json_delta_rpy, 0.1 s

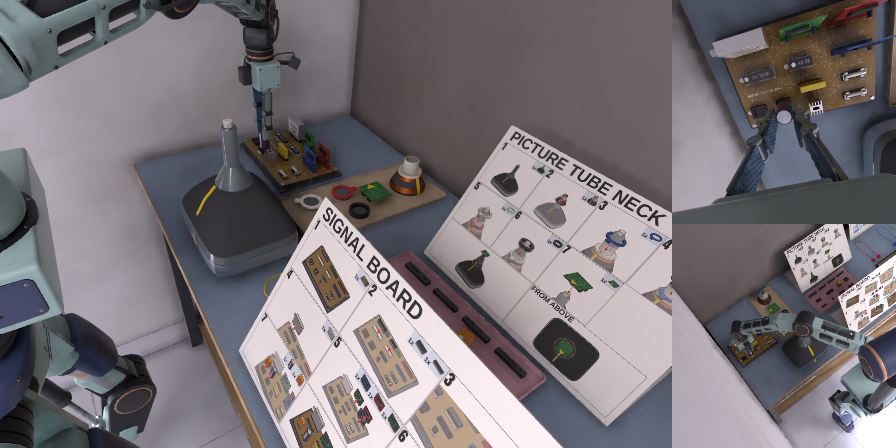R 572 416 84, 1 1 -100, 1 -100 0, 24. Base. Camera 182 -525 624, 43 64 -64, 86 -51 6

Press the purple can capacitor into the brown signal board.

{"arm": {"position": {"x": 0.0, "y": 0.0, "z": -1.6}, "grip": 0.10}}
